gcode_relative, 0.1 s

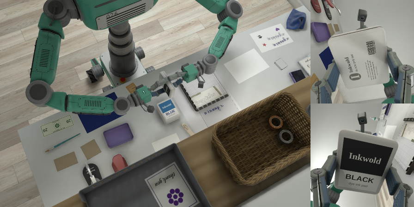R 496 -2 208, 0 100 0, 0 0 -100, 83. L 497 20 208, 1 -100 0, 0 0 100, 82. Base. Camera 970 -370 1368, -33 23 -92, 48 87 4

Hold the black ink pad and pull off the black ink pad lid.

T1 G91 G1 X0.0 Y-7.9 Z-0.2 A0.0 B0.0 C0.0 S71.0
T2 G91 G1 X0.0 Y0.0 Z0.0 A0.0 B0.0 C0.0 S71.1
